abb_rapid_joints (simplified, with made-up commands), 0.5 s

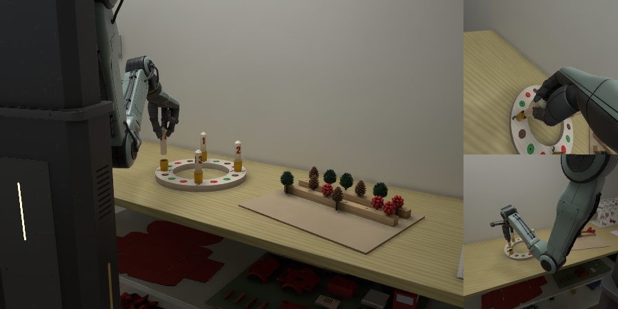R joints -13 11 116 -16 -91 21, 614 82 160, 3 -1 -100, 97 -23 3, 12, tips 19 39 148, 31 69 149, 8 71 149, -13 52 67. Torso joints 647. Base. Camera -813 -559 506, 93 26 -26, 27 -96 1
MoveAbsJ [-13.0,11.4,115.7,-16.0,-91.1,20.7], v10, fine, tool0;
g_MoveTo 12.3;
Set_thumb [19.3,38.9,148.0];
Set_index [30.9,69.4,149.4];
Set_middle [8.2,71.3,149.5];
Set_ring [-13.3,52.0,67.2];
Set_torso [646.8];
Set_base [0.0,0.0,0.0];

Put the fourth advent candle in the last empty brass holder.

MoveAbsJ [-13.0,10.4,114.2,-16.0,-88.6,21.5], v40, fine, tool0;
g_MoveTo 0.0;
Set_thumb [20.3,51.3,144.1];
Set_index [29.3,63.9,147.4];
Set_middle [8.0,64.2,146.4];
Set_ring [-13.3,52.0,66.7];
